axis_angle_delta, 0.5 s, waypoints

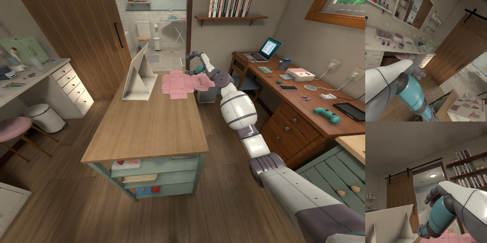R 972 -123 231, 54 77 -34, 70 -19 69, 67, tips 22 14 153, 30 101 155, 6 102 155. L 504 620 400, 73 -51 -44, -50 -85 16, 119, tips 21 13 152, 30 -130 154, 6 -130 154. Base. Head -6 46. Camera 219 -8 523, 69 -7 -72, -10 -99 0

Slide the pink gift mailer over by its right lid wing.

right position: 3.2 -5.9 -8.0; rotation: -0.33 -0.50 -0.80 18.2; gripper: 5.3; thumb: 0.0 0.8 0.0; index: 0.0 -0.9 0.0; middle: 0.0 -0.9 0.0
left position: 0.0 0.0 0.0
base: 0.0 0.0 0.0
head: -0.1 0.0
